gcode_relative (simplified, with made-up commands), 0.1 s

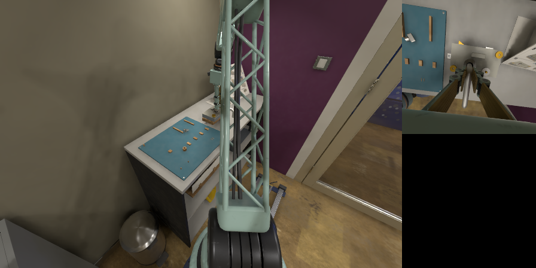R 496 -680 109, 0 0 -100, -1 -100 0, 18. Head -53 39. Camera 31 141 618, 46 -62 -63, -80 -60 0

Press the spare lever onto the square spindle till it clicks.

G91 G1 X-0.1 Y-0.1 Z-0.9 A0.0 B0.0 C0.0 S55.0
